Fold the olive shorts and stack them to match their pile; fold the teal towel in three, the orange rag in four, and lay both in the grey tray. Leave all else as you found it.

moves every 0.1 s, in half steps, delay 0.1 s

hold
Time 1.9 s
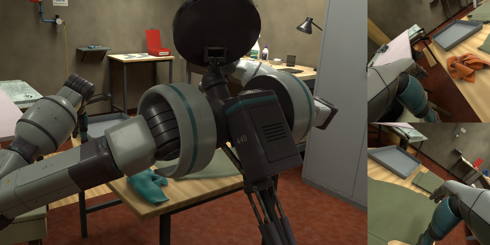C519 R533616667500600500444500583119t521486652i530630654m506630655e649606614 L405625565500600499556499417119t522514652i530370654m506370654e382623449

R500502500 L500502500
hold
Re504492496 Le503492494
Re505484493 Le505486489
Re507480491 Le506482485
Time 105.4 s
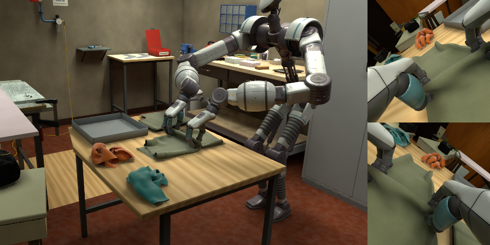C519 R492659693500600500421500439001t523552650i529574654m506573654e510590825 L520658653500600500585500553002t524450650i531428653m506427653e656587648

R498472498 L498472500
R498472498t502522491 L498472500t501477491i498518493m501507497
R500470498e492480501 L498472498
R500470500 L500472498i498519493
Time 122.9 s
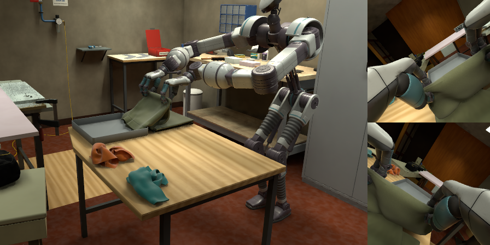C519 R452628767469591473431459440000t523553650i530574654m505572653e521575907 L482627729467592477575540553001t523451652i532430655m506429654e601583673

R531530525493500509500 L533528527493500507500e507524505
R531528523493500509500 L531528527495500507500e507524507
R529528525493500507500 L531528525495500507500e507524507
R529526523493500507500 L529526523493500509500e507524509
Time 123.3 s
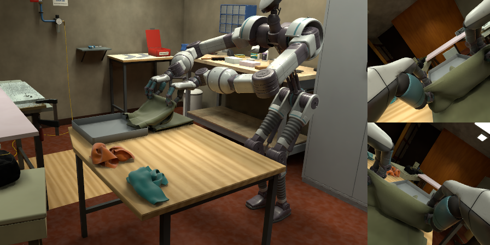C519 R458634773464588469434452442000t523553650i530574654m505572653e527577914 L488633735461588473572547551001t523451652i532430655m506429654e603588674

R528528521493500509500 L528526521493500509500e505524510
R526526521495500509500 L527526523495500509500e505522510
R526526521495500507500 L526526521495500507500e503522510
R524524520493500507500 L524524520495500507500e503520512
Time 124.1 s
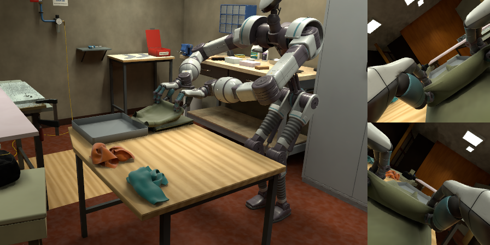C519 R469644781455580461439441447000t523553650i530574654m505572653e537582923 L499643743452581466566559547001t523451652i532430655m506429654e605597678

R520520514494500505500 L520520516496500504500
R517518512496500504500 L518518516496500504500t502472488
R515518512496500504500 L518516514496500504500
R515516512496500504500 L515516512496500504500m501510495
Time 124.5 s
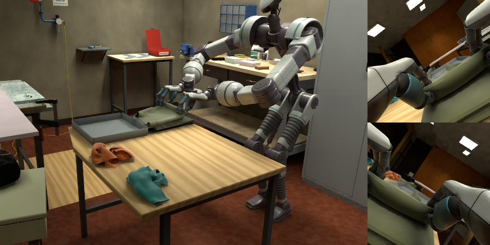C519 R473648784452577458442437449000t523553650i530574654m505572653e541585926 L503647746448578464563563545001t523451652i532430655m506429654e606601680

R511510507 L509510509
L502504504498500502500
R500500500
hold
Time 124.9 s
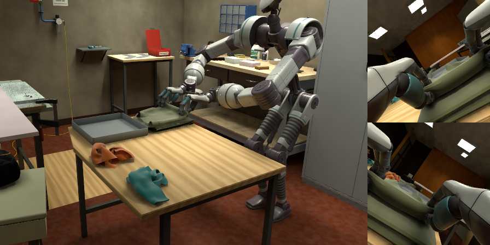C519 R475650786451576457443435450000t523553650i530574654m505572653e543586927 L505649748446576462562566544001t523451652i532429655m506429654e606603682

hold
R502502504496500504500 L504500502498500502500e496496502
R507504505495500507500 L509504505497500506500e496500504
R511508509493500507500 L511508507495500509500
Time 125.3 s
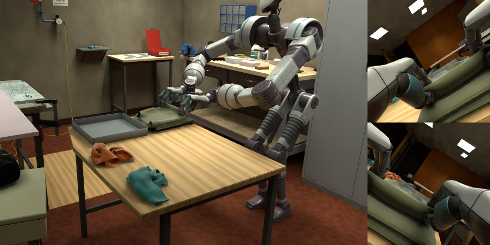C519 R475650786450575456444434451000t523553650i530574654m505572653e543587927 L505650748446575462561566543001t523451652i532429655m506429654e606603682

R511508509493500509500 L511510509493500509500
R511508509491500511500 L511508509491500509500
R511510509491500509500 L513510511493500509500
R509510509493500507500 L511508511495500509500
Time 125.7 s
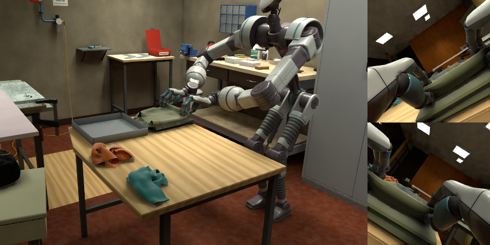C519 R477652787446569452448428454000t523553650i530574654m505572654e547590928 L507651749441569458557572540001t523451652i532429655m506429654e606605683

R507506507495500507500t502521491i499480492 L509506509495500509500m500510495
R506502503496500504500t501514495i499485495m501494498 Lt501480492i497516493m500507496
R504498502t499500500i500494498m501499499 L502500502t499494498i498507497m500503498
Rt499487503i500503500m501504501 L500496500t498507501i499497499m500496500
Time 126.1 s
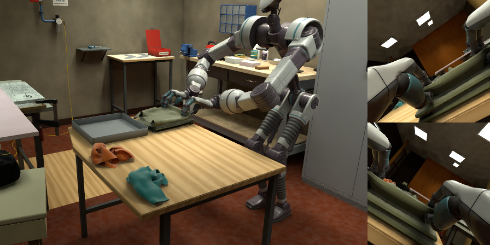C519 R478653789443565449452424457000t523553650i530574654m505573654e549592929 L509652751437564456552577537001t523451652i531429655m506429654e606607685

R500496502t499489502i500501500m500502500 L502494500t499505501i500500499m500499500
R502496502t499487502i500506501m500505501 L502494500t499508501i500496500m500496500
R502494500t499494501i500502500m500501500 L502496502i499498500m500498500
R500496500t500492501i500504500m500504500 L500496502t499509500i499495500m500495500e494494501
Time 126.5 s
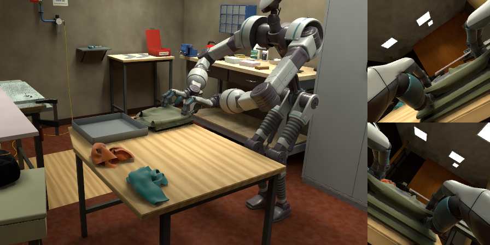C519 R479652789443564449452423457014t521541653i530576655m506576654e549591930 L509651751438564456552576537010t522456653i530426654m506426654e606607685

R500496500t500495501i500501500m500501500 L500496502t499507500i500499500m500499500
R500496500t500492500i500504500m500504500 L500496500t499510500i500496500m500497500
R500498502t500495500i500501500m500501500 L502498500i500498500
R500496502t500492500i500504500m500505500 L500496500t500510501i500495500m500495500
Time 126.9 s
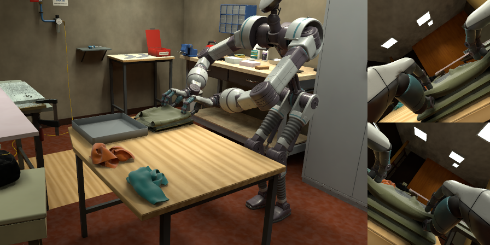C519 R479651789443564449452423457023t521535653i530579655m506579654e549590930 L509650751437564456552576537020t521463653i530423655m506422654e605606685

Rt500495500i500502500m500502500 L500498500i500497500m500497500
R500496500t500493500i500505500m500505500 L500498500t500511501i500494500m500495500
R500496500t500491500i500506500m500506500 L502498500t500513500i500493500m500493500
Lt500514500
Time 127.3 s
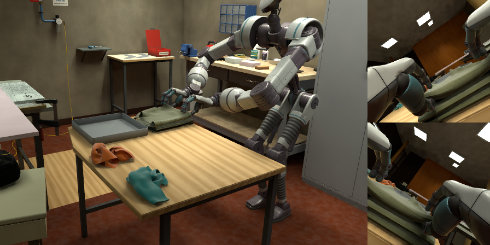C519 R479650789443564449452424457033t521530653i530583654m506583654e549590930 L509649751438564456552576537030t521468653i530417654m506418654e605606685

Rt500494500 Lt500512501
hold
hold
R509496507t500497500 L509500507
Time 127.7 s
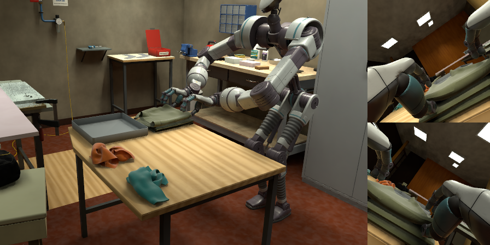C519 R479650789443564449452423457043t521525653i530588655m506588654e549589930 L509648751437564456552577537041t521473652i530412655m506412655e606606684

R518492514t500498501 L518496516e511518505
R524492520502500500500t500500501 L524494522500500498500e525536509
R526494521502500498500t500504500 L529496523502500496500t500506501e536546512
R528494521504500496500t500505500 L529494523504500496500t500496500e538548514
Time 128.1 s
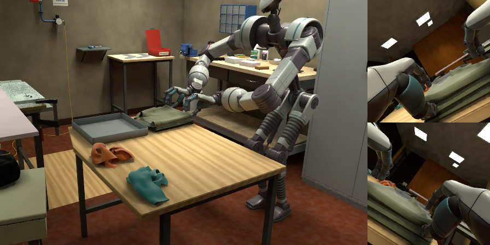C519 R483648792443565450451424457044t521523653i530588655m506588654e549586933 L513647754438565456553576538049t521481653i530412655m506412655e608609685

R529494523505500493500 L529492523505500493500t500492500e536544514
R529488523509500489500 L528488521507500491500t500492500
R526478521511500489500 L526478521509500489500
R524470520513500487500 L524470520509500487500
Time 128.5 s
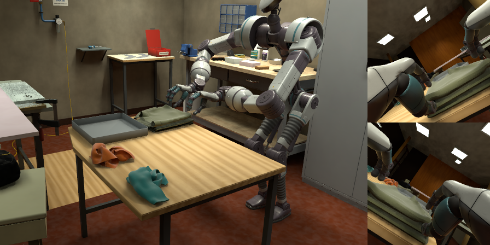C519 R489646797447571453447429453040t521528653i530588655m506588654e549577936 L519645759442571460558570541042t521474654i530412655m506412655e615618688

R522466516513500487500 L520464516508500485500
R513464509512500485500 L511464509510500485500
R504468504514500484500 L502466504512500485500e492490497
R498468500514500484500 L498468500512500485500e490488497
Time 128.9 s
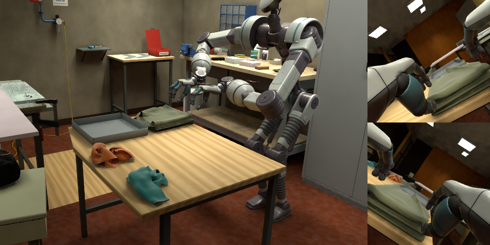C519 R493640800455579460440439448040t521528653i530588655m506588654e547563939 L523639762451580465565560546041t521473654i530412655m506412655e615618688

R496468498514500484500 L496470498512500483500e490490497
R496470496514500484500 L498470496512500483500e490492499
R498470496514500484500 L496468496512500483500
R498468496514500484500 L496468496512500483500
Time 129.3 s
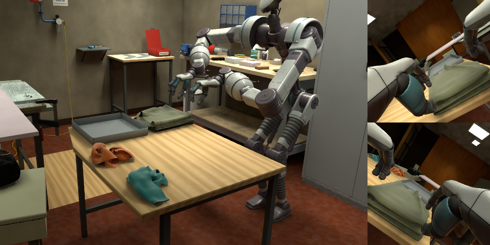C519 R493634800464588469434452442040t521528653i530588655m506588654e545556939 L523633762461588473572548551040t521473654i530412655m506411655e613616687

R496468496514500482500 L496470496512500483500
R496470496514500482500 L496470496512498483500
R496470496514500482500 L494470497512498483500
R496470496514500482500 L494470497512500483500e484488504
